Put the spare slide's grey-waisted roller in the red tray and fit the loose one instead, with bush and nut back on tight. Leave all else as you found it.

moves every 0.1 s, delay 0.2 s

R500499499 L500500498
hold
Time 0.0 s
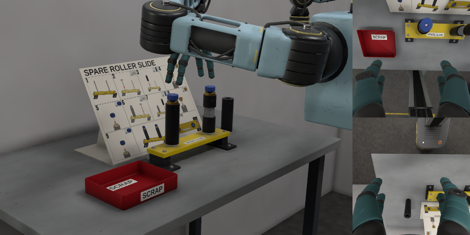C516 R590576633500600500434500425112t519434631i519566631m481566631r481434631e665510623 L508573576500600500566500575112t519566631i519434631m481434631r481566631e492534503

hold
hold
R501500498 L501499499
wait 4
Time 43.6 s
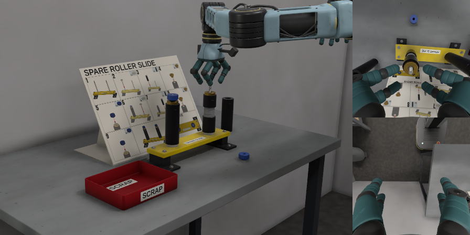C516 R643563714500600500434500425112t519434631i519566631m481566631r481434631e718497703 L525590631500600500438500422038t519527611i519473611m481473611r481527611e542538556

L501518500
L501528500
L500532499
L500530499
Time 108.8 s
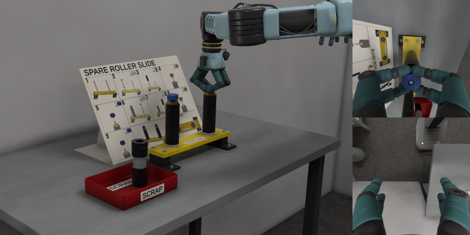C516 R643563714500600500434500425112t519434631i519566631m481566631r481434631e718496704 L525597631500600500575500434000t519507607i519491609m481493608r481509608e542537556

hold
hold
hold
L501497498501507500500
L501497498501511500500
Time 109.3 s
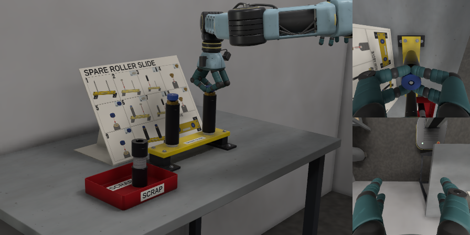C516 R643563714500600500434500425112t519434631i519566631m481566631r481434631e718496704 L525597631500600499573500432000t519507607i519491609m481493607r481509608e542537556

L501497498500511500500
hold
hold
L501497498
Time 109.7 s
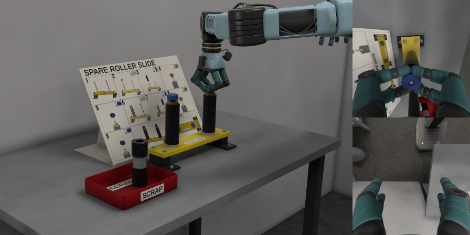C516 R643563714500600500434500425112t519434631i519566631m481566631r481434631e718496704 L525597631500600500568500427000t519506607i519491609m481494607r481509608e542537556

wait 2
L501497498501500500500t500496496i500512490m500508492r500488490
L501497498501498500500t500504499i500502496m500499498r500497496
L501496498501498500500t500514502i500490500m500487502r500509500
L501494498500499500500t500508502i500495501m500492502r500504501
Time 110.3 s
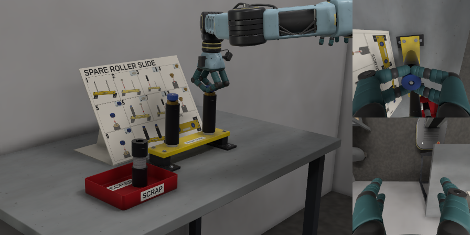C516 R643563714500600500434500425112t519434631i519566631m481566631r481434631e718496704 L525597631500600500568499426000t519506607i519491609m481494607r481510608e542537556

L501482499t500518503i500484502m500480503r500516502
L502469499t500515504i500482504m500479504r500515504
L504453496t500511503m500486503r500512503
L509443492t500503502i500494502m500495502e499479493
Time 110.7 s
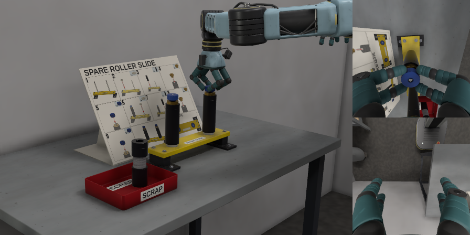C516 R643563713500600500434500425112t519434631i519566631m481566631r481434631e718496704 L525595631500600500570500428019t519518609i519483610m481483609r481517609e542537556

L517440484i500499501m500499501
L525443476
L528451473
L525461475i500501500
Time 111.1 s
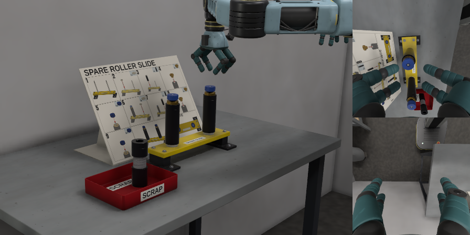C516 R643563714500600500434500425112t519434631i519566631m481566631r481434631e718496704 L528576628500600500569500428040t519528612i519471613m481472612r481528612e542529552

L517475483
hold
hold
hold
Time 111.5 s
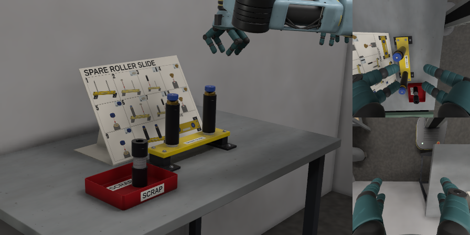C516 R643563713500600500434500425112t519434631i519566631m481566631r481434631e718496704 L535564621500600501569501428040t519528612i519472613m481472612r481528612e543527547

L501499499500500500500
hold
hold
hold
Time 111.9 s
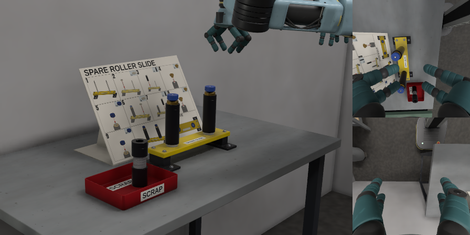C516 R643563714500600500434500425112t519434631i519566631m481566631r481434631e718496704 L536563621500600500569500428040t519528612i519472613m481472612r481528612e543527547

hold
hold
L501500499
hold
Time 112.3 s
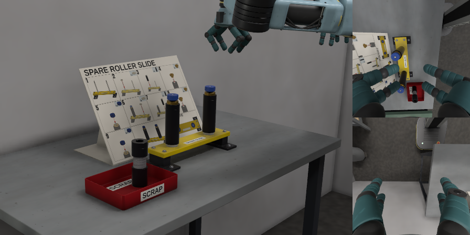C516 R643563714500600500434500425112t519434631i519566631m481566631r481434631e718496704 L536563621500600500569500428040t519528612i519472613m481472612r481528612e543527547

hold
hold
hold
hold
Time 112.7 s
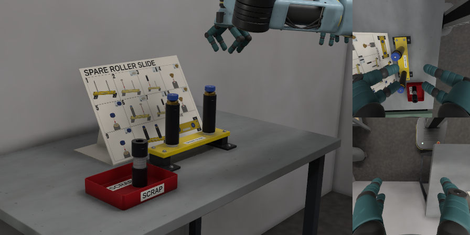C516 R643563714500600500434500425112t519434631i519566631m481566631r481434631e718496704 L536563621500600500569500428040t519528612i519472613m481472612r481528612e543527547

hold
